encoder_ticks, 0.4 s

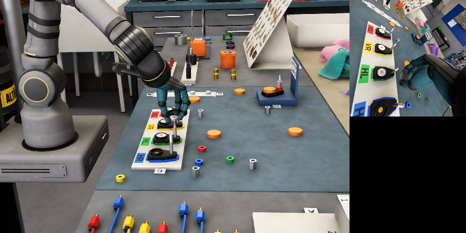R joints -3 7 -40 113 47 66 -107, 406 -113 84, 1 1 -100, 67 74 1, 17, tips 13 24 104, 20 54 105, 5 55 105. Torso joints 471. Base. Camera 504 -1091 469, -9 93 -37, 100 8 -4
2017,2127,1591,3335,2580,2803,835,17,13,24,104,20,54,105,5,55,105,471,0,0,2048

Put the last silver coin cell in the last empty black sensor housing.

2074,2221,1498,3320,2620,2892,665,3,13,34,102,19,49,104,5,51,103,471,0,0,2048
